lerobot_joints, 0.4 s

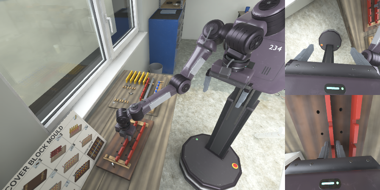R joints 36 6 14 44 19 -80 122, 593 -376 54, -1 0 -100, -41 91 0, 20. L joints 159 4 -126 111 -34 55 -157, 376 -24 479, 0 0 -100, 0 -100 0, 110. Torso joints 854. Base. Camera 845 84 854, -49 -57 -66, -72 69 -5
{"right_j1.pos": 35.8, "right_j2.pos": 6.5, "right_j3.pos": 14.2, "right_j4.pos": 44.4, "right_j5.pos": 18.8, "right_j6.pos": -80.1, "right_j7.pos": 121.9, "right_grip.pos": 18, "left_j1.pos": 159.2, "left_j2.pos": 3.7, "left_j3.pos": -125.7, "left_j4.pos": 110.5, "left_j5.pos": -34.5, "left_j6.pos": 54.8, "left_j7.pos": -157.3, "left_grip.pos": 100, "t1.pos": 854.0, "forward.pos": 0.0, "left.pos": 0.0, "turn_left.pos": 0.0}

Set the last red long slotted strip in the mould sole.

{"right_j1.pos": 33.9, "right_j2.pos": 6.6, "right_j3.pos": 13.1, "right_j4.pos": 50.3, "right_j5.pos": 20.4, "right_j6.pos": -84.5, "right_j7.pos": 121.0, "right_grip.pos": 18, "left_j1.pos": 159.2, "left_j2.pos": 3.7, "left_j3.pos": -125.7, "left_j4.pos": 110.5, "left_j5.pos": -34.5, "left_j6.pos": 54.8, "left_j7.pos": -157.3, "left_grip.pos": 100, "t1.pos": 854.0, "forward.pos": 0.0, "left.pos": -0.1, "turn_left.pos": 0.0}
